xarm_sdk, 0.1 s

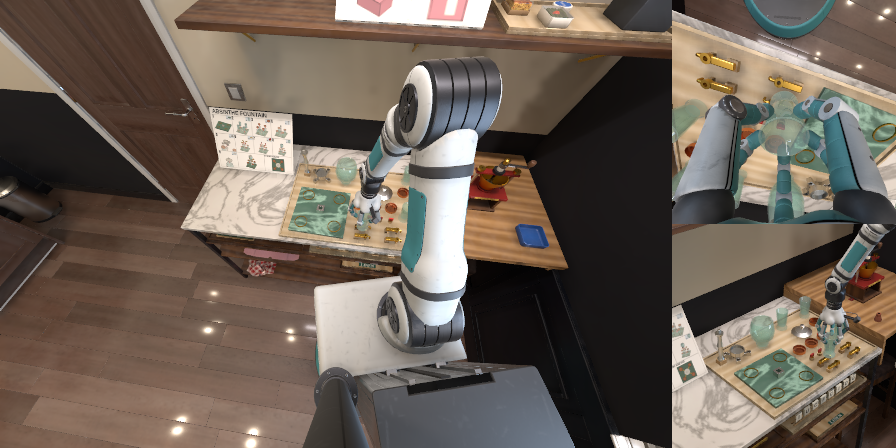R 482 0 1017, 0 -1 -100, 77 64 -1, 49, tips 0 -33 146, 30 -10 146, 19 26 146, -19 26 146, -31 -11 146. Base. Camera 9 178 1791, 50 -6 -86, -13 -99 0
arm.set_servo_cartesian([481.7, 0.3, 1016.9, -179.6, 0.1, 129.4])
arm.set_gripper_position(264)
arm.move_thumb(0.0, -32.6, 146.1)
arm.move_index(30.5, -10.4, 146.1)
arm.move_middle(19.3, 25.9, 146.1)
arm.move_ring(-19.3, 26.3, 146.3)
arm.move_little(-30.7, -10.6, 146.0)
base.move(0.0, 0.0, 0.0)

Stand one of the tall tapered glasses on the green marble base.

arm.set_servo_cartesian([498.4, 52.9, 1017.0, -179.8, -0.2, 128.4])
arm.set_gripper_position(184)
arm.move_thumb(0.0, -23.5, 142.6)
arm.move_index(17.1, -5.4, 140.7)
arm.move_middle(9.7, 13.2, 140.0)
arm.move_ring(-11.0, 14.4, 141.3)
arm.move_little(-15.8, -6.3, 140.0)
